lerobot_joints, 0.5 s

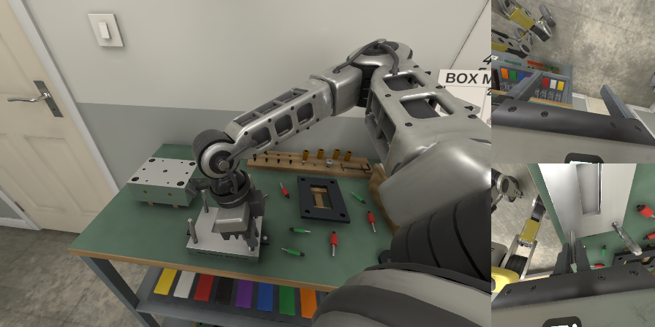R joints 109 51 -118 130 -80 87 32, 285 -221 76, -21 -20 -96, 68 -73 0, 11. L joints 137 65 -116 123 115 -94 9, 336 260 223, 0 0 -100, 72 69 0, 110. Torso joints 392. Base. Head -40 36. Camera 108 -56 440, 62 -51 -59, -64 -77 0
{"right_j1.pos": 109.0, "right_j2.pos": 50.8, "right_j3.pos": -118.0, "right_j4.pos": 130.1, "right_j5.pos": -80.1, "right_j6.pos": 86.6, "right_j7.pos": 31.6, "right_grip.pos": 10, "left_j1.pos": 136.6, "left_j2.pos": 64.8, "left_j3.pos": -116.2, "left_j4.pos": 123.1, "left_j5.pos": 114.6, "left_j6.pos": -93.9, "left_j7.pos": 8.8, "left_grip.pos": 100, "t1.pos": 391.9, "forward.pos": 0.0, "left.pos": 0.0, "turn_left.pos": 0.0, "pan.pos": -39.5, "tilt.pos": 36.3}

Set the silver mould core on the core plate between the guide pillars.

{"right_j1.pos": 109.4, "right_j2.pos": 50.5, "right_j3.pos": -117.6, "right_j4.pos": 129.8, "right_j5.pos": -79.1, "right_j6.pos": 87.3, "right_j7.pos": 31.4, "right_grip.pos": 25, "left_j1.pos": 135.8, "left_j2.pos": 64.4, "left_j3.pos": -116.3, "left_j4.pos": 122.6, "left_j5.pos": 114.0, "left_j6.pos": -93.3, "left_j7.pos": 7.5, "left_grip.pos": 100, "t1.pos": 392.2, "forward.pos": -0.1, "left.pos": 0.0, "turn_left.pos": 0.0, "pan.pos": -39.5, "tilt.pos": 36.3}
